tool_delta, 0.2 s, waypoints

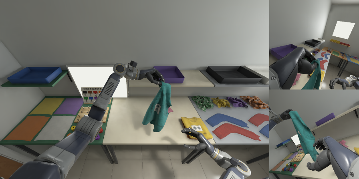R 296 594 256, -94 27 21, 12 -30 95, 63, tips 15 9 124, 21 86 125, 4 88 125, -12 87 122, -27 89 109. L 145 324 434, 72 56 -41, -63 28 -72, 0, tips 16 -47 121, 21 -61 126, 4 -59 124, -12 -54 122, -28 -57 109. Base. Head 0 40. Camera 1662, 0 64 77, 100 0 0

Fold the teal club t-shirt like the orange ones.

R488507492503503503499t500499500i500498500m500499500r500498500l500499500 L498519498484501511500t502482491i499517494m500504498r500499500l500500500 B500500500
